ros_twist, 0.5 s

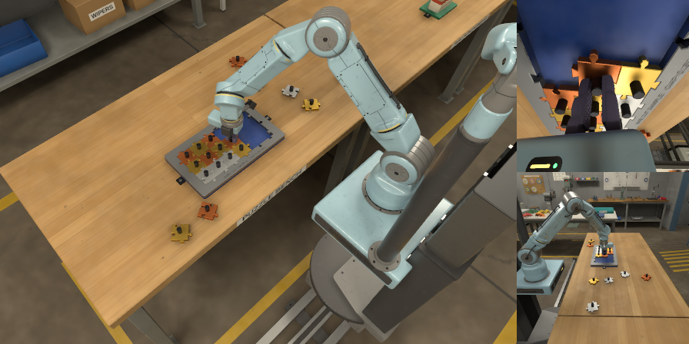R 513 241 36, 0 0 -100, -94 -34 0, 13. Base. Camera -117 735 1060, 39 -38 -84, -68 -73 1

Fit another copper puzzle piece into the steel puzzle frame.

twist: {linear: {x: 0.000, y: 0.000, z: 0.001}, angular: {x: 0.00, y: -0.01, z: 0.00}}
gripper: {position: 0.026}
cmd_vel: {linear: {x: 0.000, y: 0.000}, angular: {z: 0.000}}
